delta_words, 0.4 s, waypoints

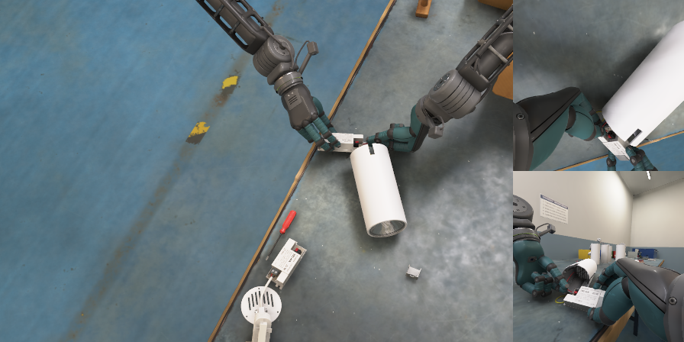R 64 1325 820, 59 69 -41, -7 -47 -88, 34, tips 16 22 124, 24 72 125, 7 71 125, -10 43 56. L 152 1321 806, -92 37 13, -37 -93 6, 0, tips 16 -41 125, 18 -51 126, 7 -44 67, -10 -41 59. Base. Camera 1352, -7 87 49, 100 8 0

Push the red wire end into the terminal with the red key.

R down 3 away 1 tipaway 0 close 15t500530491i497482495m498484494r500499500 L left 1 away 1t500491497i501508497m500500500r500500501 B500500500
